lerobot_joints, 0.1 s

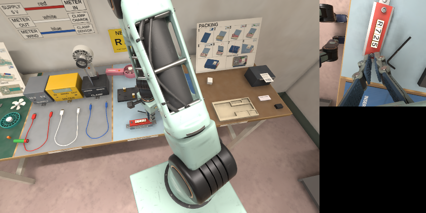R joints -13 38 -11 131 30 12 46, 380 14 54, 1 -1 -100, 95 32 1, 9. Torso joints 430. Base. Camera -14 110 754, 52 -19 -83, -35 -94 0
{"j1.pos": -12.8, "j2.pos": 37.9, "j3.pos": -10.9, "j4.pos": 131.4, "j5.pos": 30.5, "j6.pos": 12.2, "j7.pos": 45.7, "grip.pos": 7, "t1.pos": 429.8, "forward.pos": 0.0, "left.pos": 0.0, "turn_left.pos": 0.0}

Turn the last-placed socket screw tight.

{"j1.pos": -16.9, "j2.pos": 38.2, "j3.pos": -15.3, "j4.pos": 132.2, "j5.pos": 42.6, "j6.pos": 13.4, "j7.pos": 62.4, "grip.pos": 0, "t1.pos": 429.7, "forward.pos": 0.0, "left.pos": 0.1, "turn_left.pos": 0.0}
